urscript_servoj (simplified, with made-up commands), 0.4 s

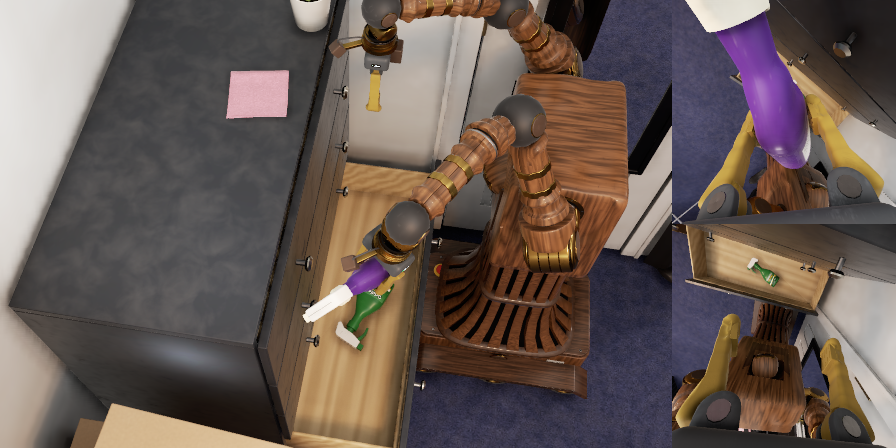R joints 154 -14 33 45 -4 -106 34, 432 8 845, 0 0 -100, 0 -100 0, 100. L joints 160 -19 -59 98 40 -79 -7, 385 406 781, 26 0 -97, 77 -61 20, 51. Torso joints 225. Camera 327 1025 2047, 10 -49 -87, -99 -17 -1
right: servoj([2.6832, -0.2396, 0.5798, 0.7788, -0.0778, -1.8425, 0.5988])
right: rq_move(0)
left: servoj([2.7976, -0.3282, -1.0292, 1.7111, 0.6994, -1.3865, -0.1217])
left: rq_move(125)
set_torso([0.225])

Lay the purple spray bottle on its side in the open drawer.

right: servoj([2.6837, -0.2392, 0.5799, 0.7801, -0.0778, -1.8415, 0.5988])
left: servoj([2.7354, -0.3298, -0.9639, 1.8967, 0.7681, -1.2251, -0.1516])
left: rq_move(139)
